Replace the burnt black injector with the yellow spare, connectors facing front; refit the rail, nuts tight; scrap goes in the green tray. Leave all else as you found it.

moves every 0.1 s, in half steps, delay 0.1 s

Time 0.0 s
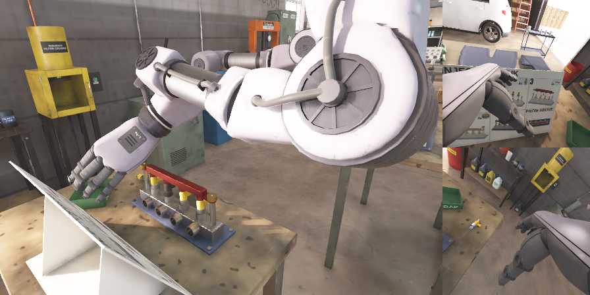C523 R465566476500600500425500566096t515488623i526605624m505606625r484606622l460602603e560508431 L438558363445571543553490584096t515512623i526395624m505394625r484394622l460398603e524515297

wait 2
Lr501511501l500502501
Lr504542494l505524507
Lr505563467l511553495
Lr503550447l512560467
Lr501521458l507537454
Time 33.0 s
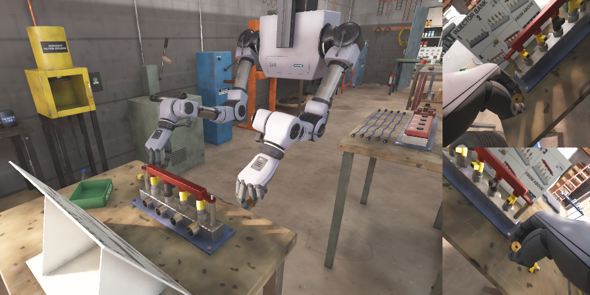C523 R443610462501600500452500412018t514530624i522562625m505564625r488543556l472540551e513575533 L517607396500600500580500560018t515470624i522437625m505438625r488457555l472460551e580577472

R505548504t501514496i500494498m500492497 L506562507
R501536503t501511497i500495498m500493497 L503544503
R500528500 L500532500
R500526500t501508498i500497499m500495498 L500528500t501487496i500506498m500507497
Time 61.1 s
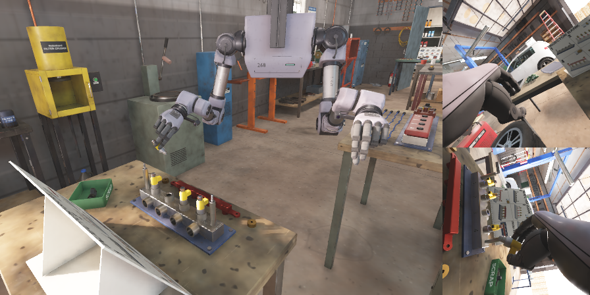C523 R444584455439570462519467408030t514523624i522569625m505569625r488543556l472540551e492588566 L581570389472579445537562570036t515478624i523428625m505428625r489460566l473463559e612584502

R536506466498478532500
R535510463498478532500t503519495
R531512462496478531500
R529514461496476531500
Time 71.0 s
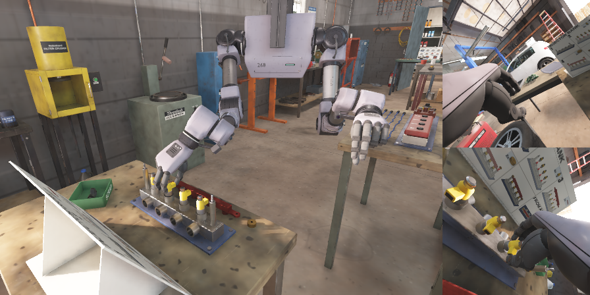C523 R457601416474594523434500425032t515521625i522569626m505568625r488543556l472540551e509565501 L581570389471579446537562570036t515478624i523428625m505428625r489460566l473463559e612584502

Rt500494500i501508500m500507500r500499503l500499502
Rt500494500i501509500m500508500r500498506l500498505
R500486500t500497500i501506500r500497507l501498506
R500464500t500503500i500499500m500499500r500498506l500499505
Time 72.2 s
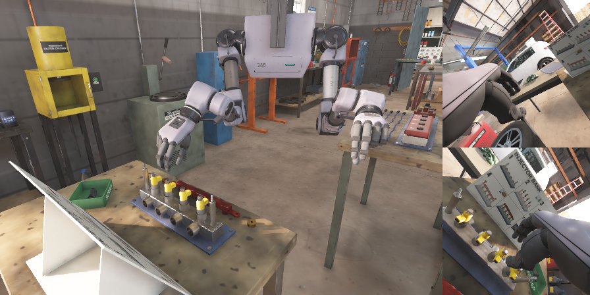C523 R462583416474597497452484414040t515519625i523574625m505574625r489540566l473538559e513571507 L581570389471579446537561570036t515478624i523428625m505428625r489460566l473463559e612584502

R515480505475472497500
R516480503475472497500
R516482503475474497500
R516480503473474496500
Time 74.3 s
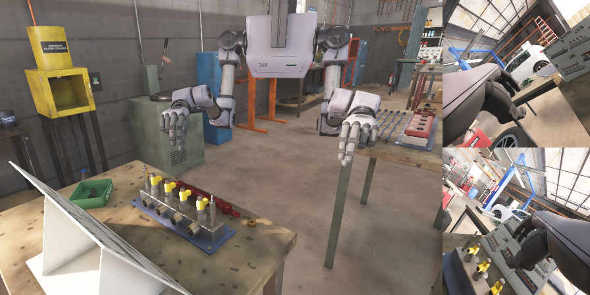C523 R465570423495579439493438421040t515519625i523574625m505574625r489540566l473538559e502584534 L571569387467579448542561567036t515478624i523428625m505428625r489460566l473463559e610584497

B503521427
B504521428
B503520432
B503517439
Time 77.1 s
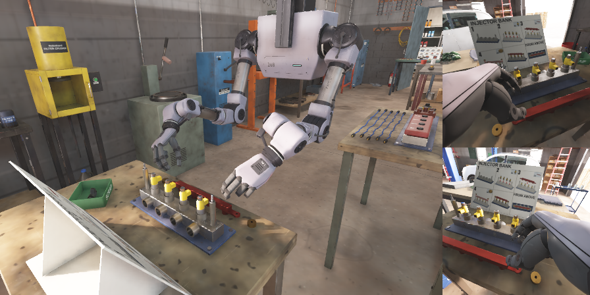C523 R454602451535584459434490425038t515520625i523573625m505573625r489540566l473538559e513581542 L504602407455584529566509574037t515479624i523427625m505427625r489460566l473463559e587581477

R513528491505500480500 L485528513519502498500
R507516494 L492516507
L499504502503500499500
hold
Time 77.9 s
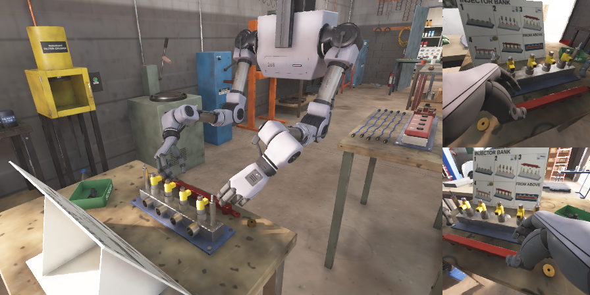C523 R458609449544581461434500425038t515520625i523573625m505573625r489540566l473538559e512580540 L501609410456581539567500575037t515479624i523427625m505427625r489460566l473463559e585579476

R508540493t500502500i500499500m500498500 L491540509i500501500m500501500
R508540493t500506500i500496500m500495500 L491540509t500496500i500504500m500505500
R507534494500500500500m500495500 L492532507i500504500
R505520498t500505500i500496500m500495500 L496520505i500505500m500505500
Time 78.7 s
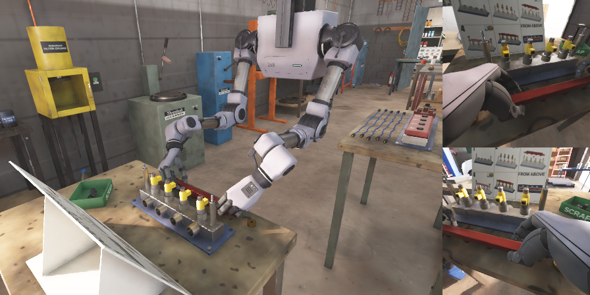C523 R460619447544581461434500425021t515529625i522566625m505564626r489540566l473538559e514580540 L499619412456581539567500575024t515474624i522435625m505436625r489460566l473463559e584580477

Ri500496500m500500499 Lt500497501i500505500m500499500
Ri500496500m500500499 Lt500500501i500505500m500498500
Ri500495500 Lt500498499i500502499m500503499
Rt501505499i500499499m500496499 Lt501489497i500505498m500508498r500500498l500500499
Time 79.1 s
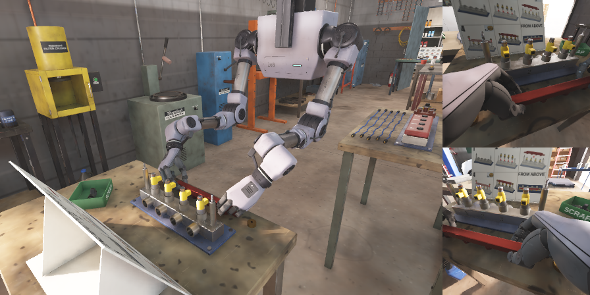C523 R460619447544581461434500425020t515528624i522562625m505564625r489540566l473538559e514580540 L499619412456581539566500575021t515473625i522439626m505436625r489460566l473463559e584580477

Rt501513497i500495498m500493498r500500498l500500498 Lt502481494i499508497m500511496r500500497l500500497
R500496500t502521494i499492497m500490496r500500497 L500496500t502479493i499510497m500509496
R500480500t502521494i499491497m500490496r500500497l500500497 L500480500t502479494i499511497m500510496r500500497l500500497
R500458500i499490497r500500497 L500458500t502480494r500500497l500500498
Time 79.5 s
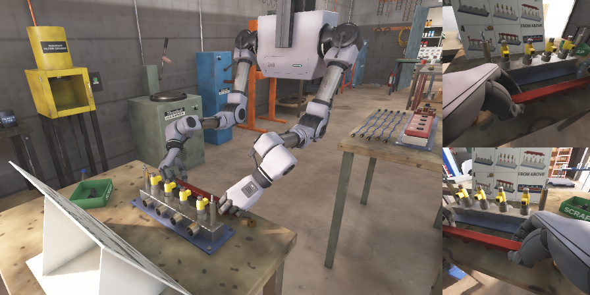C523 R460619447544581461434500425017t515530624i522562625m505562625r489540563l473538557e514580540 L499619413457581539567500575017t515471624i522439625m505439625r489460563l473463557e584580477

R498434499m500489496r500500497l500500498 L499434497i499511496l500500498
R499420497r500500497l500500498 L499420497r500499497l500500498
R499408497r500501497l500500498 L499408497
R497400497 L499400497r500499497l500499498
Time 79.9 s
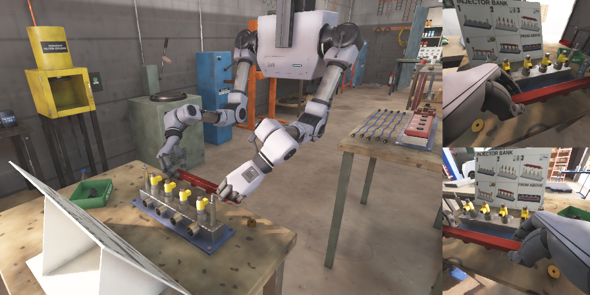C523 R460605447544581461434500425016t515530624i522562625m505562625r489540560l473538555e514580539 L499605412456581539566500575016t515471624i522440625m505440625r488459559l473463554e583579478

R490404489r500501498l500501498 L492402490
R481412476 L480412477502500501500
R460432453r500501498l500501498 L460434453r500499499l500499499
R444462434 L444464434500500500500
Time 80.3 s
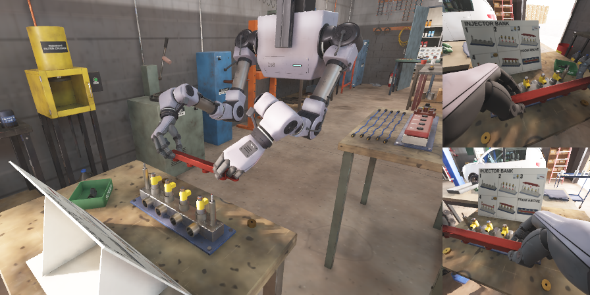C523 R457585444544581461434500425016t515530624i522562625m505562625r488541557l473539552e511575533 L496586409456581539566500575016t515471624i522440625m505440625r488458557l473462552e577575473

R438484429 L438484429
R441496433r500501499l500501499 L443496434
R455510450500500500500 L457510451l500499499
R472520469 L474518470
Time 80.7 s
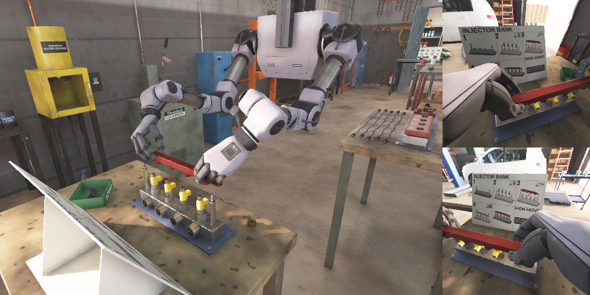C523 R445583429545581461434500425016t515530624i522562625m505562625r488543556l472539551e498562522 L484583395456581539566499575016t515471624i522440625m505440625r488457556l472461552e569562460

R490518489 L490518489
L497508497
R500502500
hold
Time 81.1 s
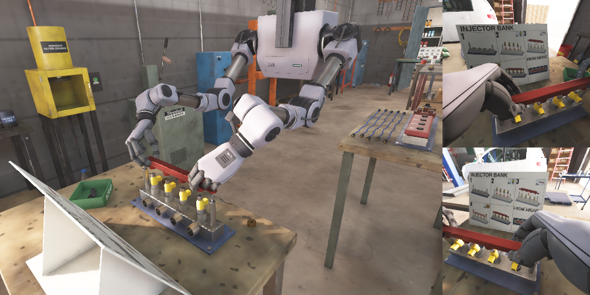C523 R443585427545581461434500425016t515530624i522562625m505562625r488543555l472540551e495558520 L482585392456581539566500575016t515471624i522440625m505440625r488457556l472460551e567558457

R498500499
hold
R498502499 L500502500
R498506499 L498506499
R498510499 L498512499
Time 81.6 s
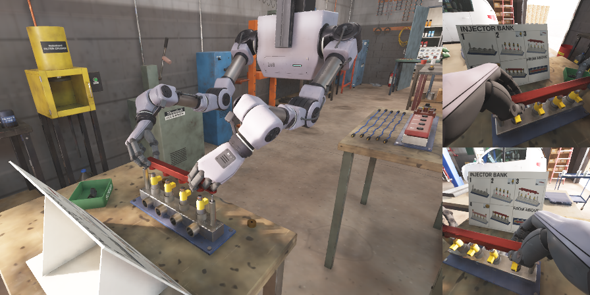C523 R442586427544581461434500425016t515530624i522562625m505562625r488543555l472540551e495558520 L482586392456581539566500575016t515471624i522440625m505440625r488457556l472460551e567558457

R498510499 L496512498
R500510500 L498510499
R500510500 L498510499
R500512500 L500512500
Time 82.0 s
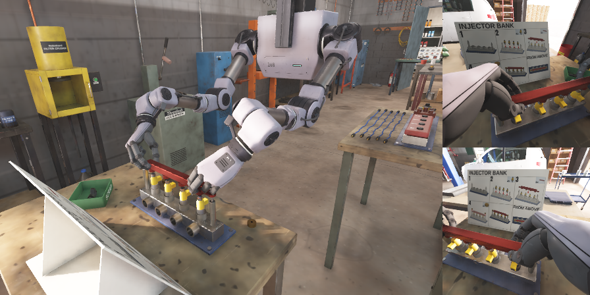C523 R442588427544581461434500425016t515530624i522562625m505562625r488543555l472540551e495558520 L481588392456581539566500575016t515471624i522440625m505440625r488457556l472460551e567558457

R500512500 L500510500
R500512500 L500510500
R500510500 L500512500
R500512500 L500512500
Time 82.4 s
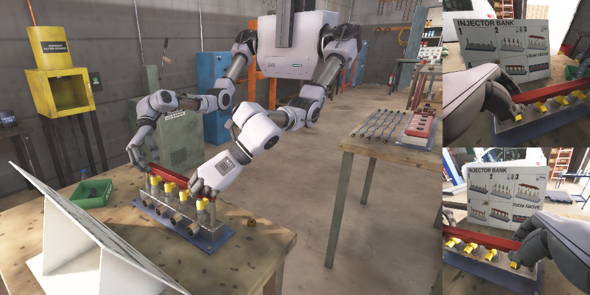C523 R442591427544581461434500425016t515530624i522562625m505562625r488543555l472540551e495558520 L481590392456581539566500575016t515471624i522440625m505440625r488457556l472460551e567558457

R498510499 L500510500
R500508500 L500508500
hold
L500502500
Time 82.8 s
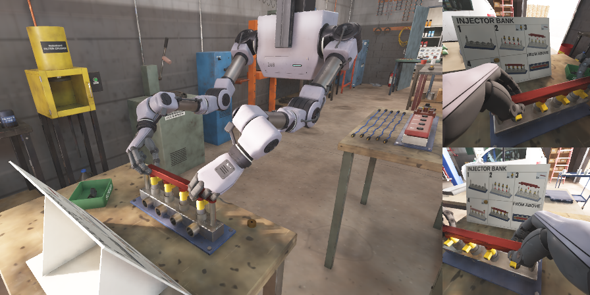C523 R442592427544581461434500425016t515530624i522562625m505562625r488543555l472540551e495558520 L481592392456581539566500575016t515471624i522440625m505440625r488457556l472460551e568558457

hold
Rt502516495i499492497m500491496 Lt502483495i499508497m500508496
Rt501506498i500497499m500496498 Lt501494499i500503499m500503499
R500500500t500499500i500501500m500501500 L500500500t500501500i500499500m500499500
hold
R501496503i500501500m500501500 L502496501i500499500m500499500
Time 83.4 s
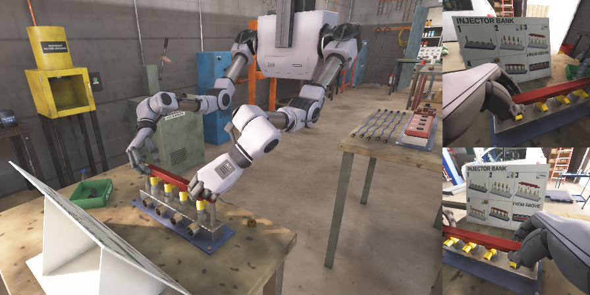C523 R442592427544581461434500425019t515529624i522562625m505562625r488543555l472540551e495558520 L481592392456581539566500575019t515473624i522439625m505439625r488457556l472460551e568558457

R497478505t500499500i500501500m500501500 L507476499t500500499i500499500m500499500
R494456513501500503500i500501500m500501500 L512456497i500499500m500499500
R494448528507496510500t500496500i500505500m500505500r500500501 L528450497493504492500t500504500i500495500m500495500
R497456545514492517500t500493500i501508500m500509500r500498505l500499504 L546456501483508483500t500508501i501490500m500489500r500502504l500501504
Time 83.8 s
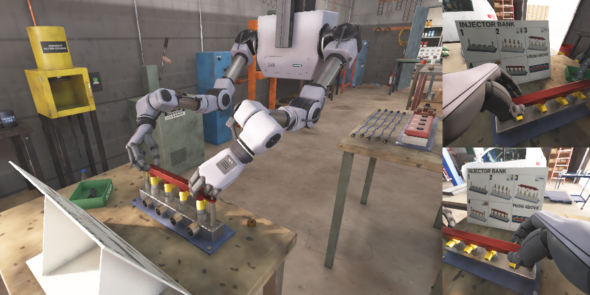C523 R442588428544581461434500425022t515527624i522564625m505564626r488543555l472540551e495559521 L483588392456581539566500575021t515473624i522437625m505437626r488457556l472460551e568559456

R502478554518490524500i501508500r500497506l501498506 L554476507477510478500m500490500r500501505
R504496553520488527500r500498507l500498507 L552498511475512477500t500503500r500501505l500501504
R504508553521488530500r500499505 L551510513474512475500i500498500m500499500r500501506l500501504
R505512551521488530500r500500504l500500503 L552512511474512475500l500501504
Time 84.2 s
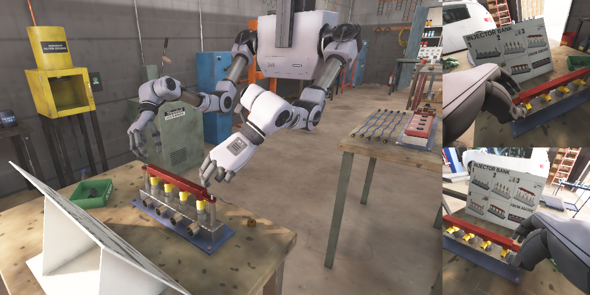C523 R441582439532591473439498421037t515521624i523572625m505573626r489540562l473538556e497562523 L493582392469591528571502571038t515480624i523428625m505426625r488459561l473461555e570562459

R507518552522488528500 L551516513474512475500l500501504
R508524554522486528500 L554524512474512475500r500500501
R507542556520488527500 L555544515476512476500r500500501
R509564557519490526500 L557564515478510476500
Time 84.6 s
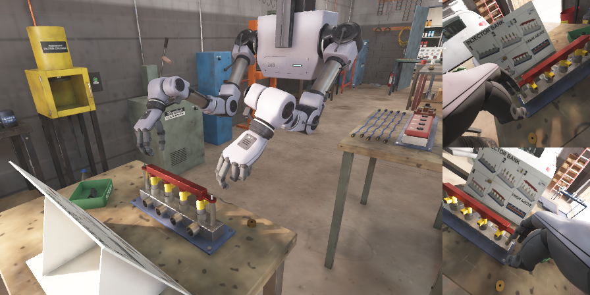C523 R441586450513599490446498416038t515520624i523573625m505573626r489540566l473538559e504568525 L505586394488599512577502564038t515480624i523427625m505427625r489460565l473462559e571568466

R510582549514492517500 L548582516485506484500
R507594536 L536592512493504492500
R504582524 L525582507
R504560515 L515560505
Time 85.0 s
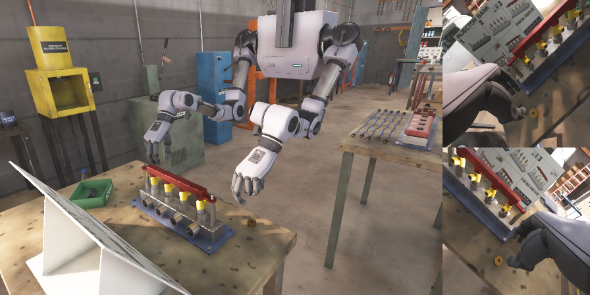C523 R443602461501600500451500413038t515520624i523573625m505573626r489540566l473538559e511576533 L516602397500600501580500560038t515480624i523427625m505427625r489460566l473462560e578576474

R501532507 L506532501
L502512501
hold
R500500500
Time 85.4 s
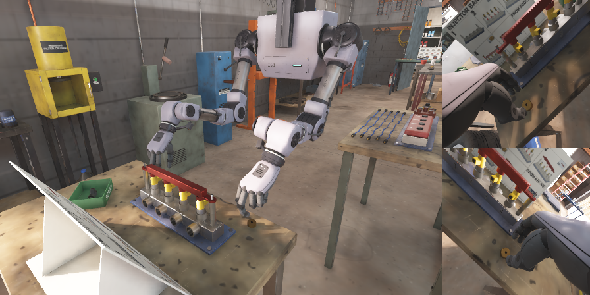C523 R443610463501600500451500413038t515520624i523573625m505573626r489540566l473538559e513578536 L518610397500600500580500560038t515480624i523427625m505427625r489460566l473462560e581578476

R500502500 L500502500
R500514500 L500514500
R498528499 L498528499
R498538499 L499538497
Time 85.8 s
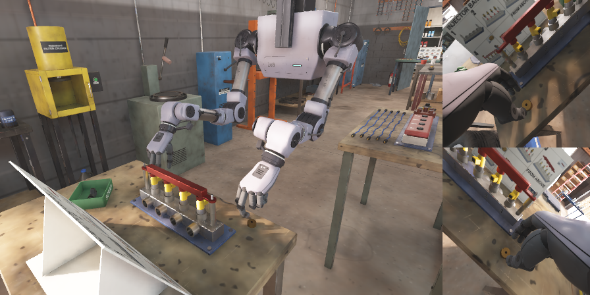C523 R443611463501600500451500413038t515520624i523573625m505573626r489540566l473538559e513578536 L518611397500600500580500560038t515480624i523427625m505427625r489460566l473462560e581578476

R498540499t500501500i500499500m500498500 L501540498i500501500m500502500
R498538499t500505500i500495500m500495500 L501538498t500496500i500505500m500505500
R497536501m500494500 L501534498m500505500
R497524501t500504500i500495500m500494500 L499524497t500496500i500505500m500505500
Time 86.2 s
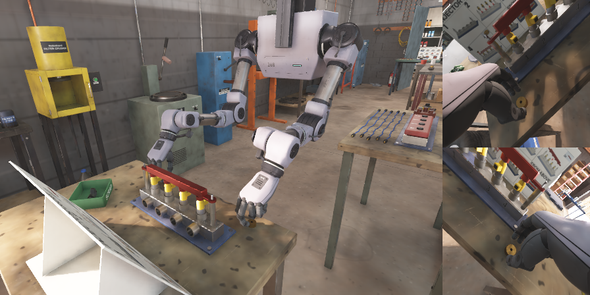C523 R442619463501600500451500413034t515522624i523572625m505571626r489540566l473538559e513578537 L518619397500600501580500560035t515479624i523429625m505429625r489460566l473462560e582579476

R500508500t500504500i500495500m500494500 Lt500497500i500505500m500505500
Ri500495500m500495500 L500502500t500497500i500505500m500505500
Rt500504500i500495500m500494500 Lt500497500i500505500m500505500
Rt500504500i500495500m500494500 Lt500496500i500505500m500505500
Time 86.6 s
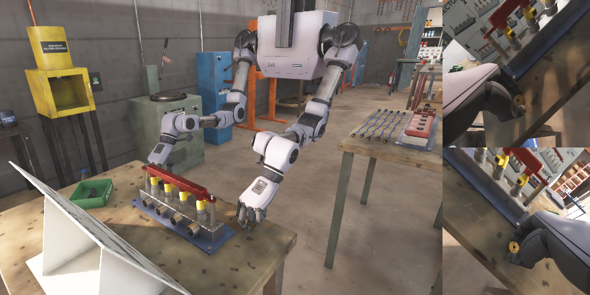C523 R442622463500600500451500413023t515527624i522565625m505564626r489540566l473538559e512579538 L517622397500600500580500560024t515475624i522435625m505435625r489460566l473462560e582579476

Rt501503499i500499499m500499499 Lt500496500i499505500m500505500
Rt501509498i500497499m500497498r500500499l500500499 Lt500499500i500502500m500501500
Rt502514496i500495498m500495497r500500497l500500497 Lt501493498i500503498m500503498r500500499l500500499
Rt501514496i500494498m500494497 Lt501487497i500506498m500505497r500500497l500500497
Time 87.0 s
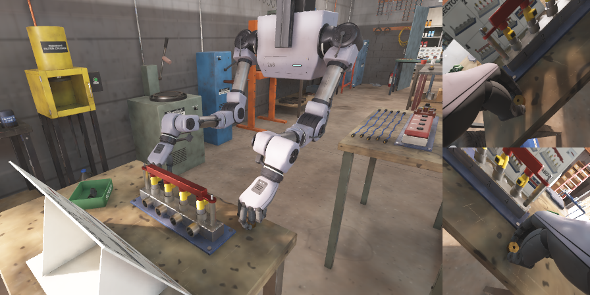C523 R442622463500600500451500413020t515527624i522563625m505562625r489540565l473538559e513579538 L517622397500600500580500560020t515474625i522438626m505439626r489460566l473462560e583579476

Rt501514496i499492498m500493497r500500497l500500498 Lt501485496i499507498m500507497
Rr500500497l500500498 Lr500500497l500500497
Rl500500498 Lt501486496i499508497m500507497r500500497l500500498
R500498500r500500497l500500498 L502500501l500500498
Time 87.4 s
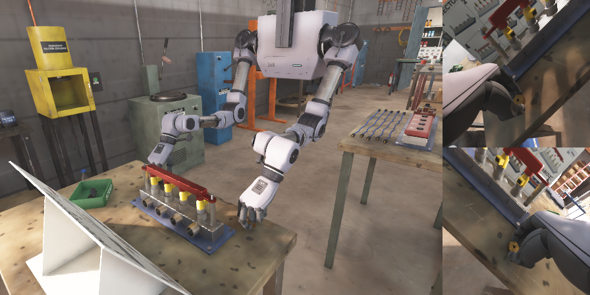C523 R442622463501600500451500413018t514529624i522563625m505561625r489540561l473538556e513579538 L517622397500600500580500560018t515472624i522438625m505439625r489460563l473462557e583579476

R500484500 L502482501r500500497l500500498
R500464500t502511497i499493498m500495498r500501497l500501498 L500458500
R497444497t502509498i500494498m500496499l500501498 L495434496i499508498r500499497l500499498
R495430496r500501498l500501498 L494418495
